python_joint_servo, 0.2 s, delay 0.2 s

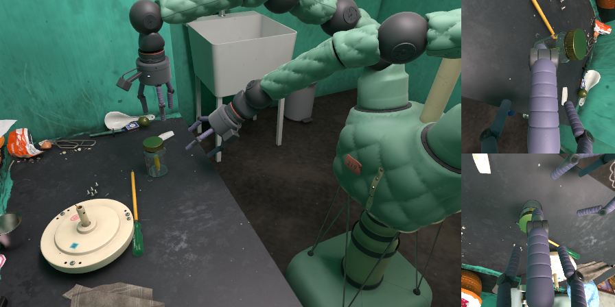R joints 3 53 1 45 -21 79 122, 705 -279 1010, 0 -1 -100, -85 52 -1, 68. L joints -36 34 67 40 90 -22 -2, 624 -238 897, 69 -28 -67, 62 -25 74, 96. Torso joints 201. Camera 847 520 1452, -33 -73 -60, -91 41 0
right.servo_j([0.058, 0.922, 0.026, 0.794, -0.364, 1.382, 2.128])
right.gripper.move(0.068)
left.servo_j([-0.634, 0.589, 1.177, 0.705, 1.565, -0.387, -0.026])
left.gripper.move(0.096)
torso.move(0.201)

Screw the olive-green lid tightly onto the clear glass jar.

finish()
